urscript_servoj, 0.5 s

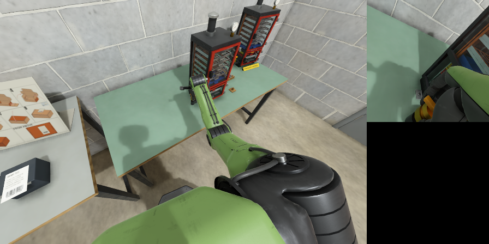R joints 35 14 75 -77 16, 656 -310 813, -3 -4 -100, 93 -36 -1, 22, tips 14 27 124, 25 64 126, 6 65 125, -10 37 58. Torso joints 645. Base. Head -22 55. Camera 117 -27 1389, 53 -21 -82, -37 -93 0
servoj([0.6165, 0.2498, 1.3116, -1.3377, 0.2740])
rq_move(196)
set_thumb([0.014, 0.027, 0.124])
set_index([0.025, 0.064, 0.126])
set_middle([0.006, 0.065, 0.125])
set_ring([-0.010, 0.037, 0.058])
set_torso([0.645])
set_base([0.000, 0.000, 0.0000])
set_head([-0.3776, 0.9617])

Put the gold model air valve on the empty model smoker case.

servoj([0.6051, 0.2491, 1.2988, -1.3132, 0.2891])
rq_move(235)
set_thumb([0.018, 0.056, 0.114])
set_index([0.022, 0.048, 0.120])
set_middle([0.005, 0.052, 0.120])
set_base([0.000, 0.000, -0.0004])
